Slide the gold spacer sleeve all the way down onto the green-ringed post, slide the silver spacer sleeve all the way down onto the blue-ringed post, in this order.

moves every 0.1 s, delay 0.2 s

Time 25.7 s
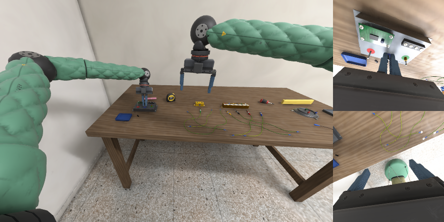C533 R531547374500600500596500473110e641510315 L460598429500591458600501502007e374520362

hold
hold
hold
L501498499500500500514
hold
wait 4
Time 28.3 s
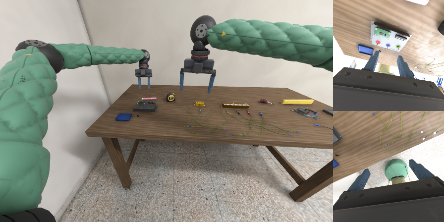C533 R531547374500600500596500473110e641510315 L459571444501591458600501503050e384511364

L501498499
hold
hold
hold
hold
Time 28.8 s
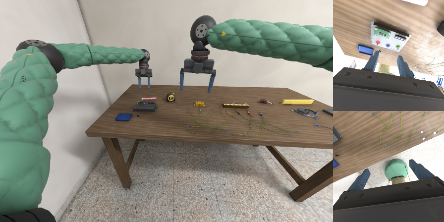C533 R531547374500600500596500473110e641510315 L459571444500591458600501503050e384511364

hold
hold
hold
hold
hold
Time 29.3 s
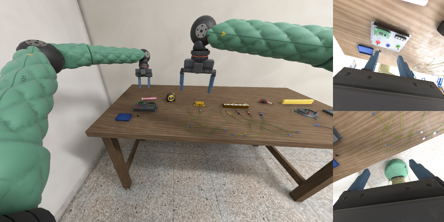C533 R531547374500600500596500473110e641510315 L459571444500591458600501503050e384511364

done
